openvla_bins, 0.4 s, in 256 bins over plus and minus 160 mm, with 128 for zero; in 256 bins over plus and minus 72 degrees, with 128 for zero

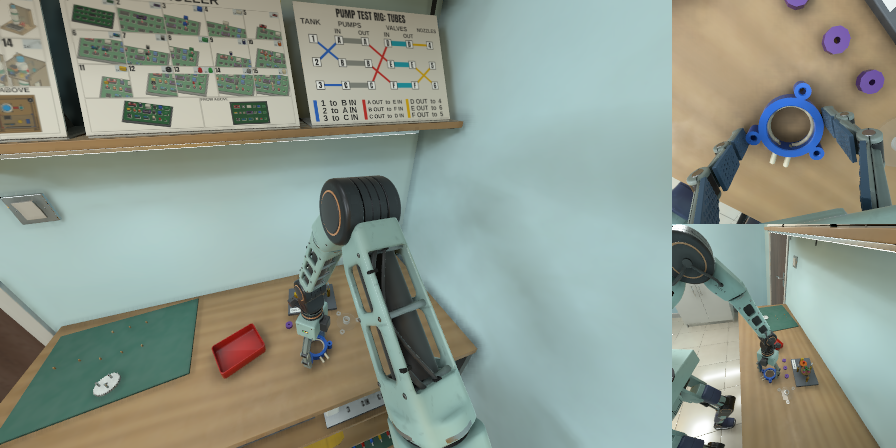R -69 408 741, 0 86 51, 35 -48 80, 96. Base. Camera 1535, 0 -85 -52

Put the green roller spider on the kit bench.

128 123 125 128 128 128 188 128 128 128
